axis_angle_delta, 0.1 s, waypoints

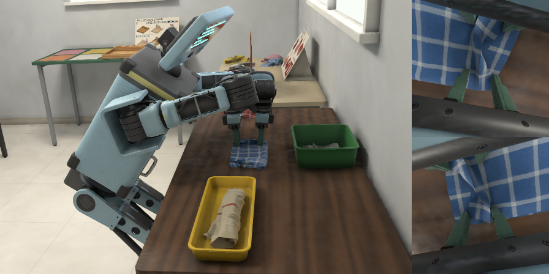R 375 76 15, 8 1 -100, 0 -100 -1, 38. L 465 81 15, -8 1 -100, 1 100 1, 39. Base. Camera 474 -1522 645, -13 93 -35, 99 12 -6

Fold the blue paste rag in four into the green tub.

right position: 0.0 -0.4 -0.3; rotation: -0.85 0.53 0.02 0.3; gripper: 3.9
left position: 0.0 -0.5 -0.3; rotation: -0.96 0.20 -0.19 0.4; gripper: 3.2
base: 0.0 0.0 0.0
